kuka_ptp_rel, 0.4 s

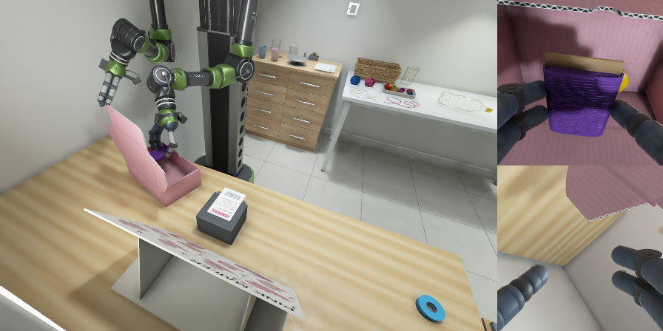R joints -24 -2 119 -34 -106 -31, 536 -120 257, 73 8 -67, 37 79 49, 52, tips 0 -35 145, 12 34 146, -12 34 147. L joints -25 2 96 -43 -84 -76, 537 98 125, 34 -11 -93, 31 95 0, 50, tips 0 33 145, 12 -34 146, -12 -34 146. Torso joints 706. Base. Camera 1028 608 619, -72 -26 -64, -39 92 7

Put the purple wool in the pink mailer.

R: GRIP(52.8)
L: PTP_REL {A1 -0.30, A2 0.10, A3 -0.13, A4 -0.07, A5 -0.17, A6 0.25}
L: GRIP(34.8)
